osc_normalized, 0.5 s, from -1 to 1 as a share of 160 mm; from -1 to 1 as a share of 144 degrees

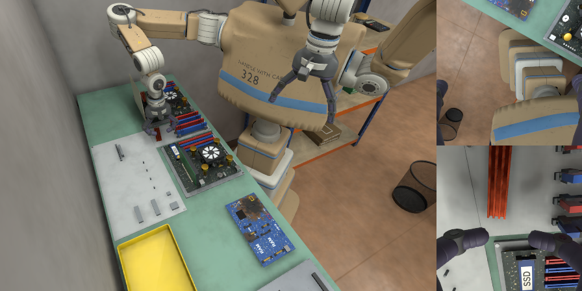R 296 -324 36, 1 1 -100, -80 60 0, 36, tips 0 -28 131, 0 25 131. L 279 152 352, 0 0 -100, 0 -100 0, 126, tips 0 75 146, 0 -74 147. Base. Camera 818 237 719, -61 -35 -71, -53 85 3

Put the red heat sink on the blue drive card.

[-0.081, -0.225, -0.119, -0.002, 0.001, -0.019, 0.44, 0.000, 0.006, -0.005, 0.000, -0.008, 0.001, 0.003, 0.003, -0.001, 0.000, 0.000, 0.000, -1.00, 0.000, 0.000, 0.000, 0.000, 0.000, 0.000, 0.000, 0.000, 0.000]
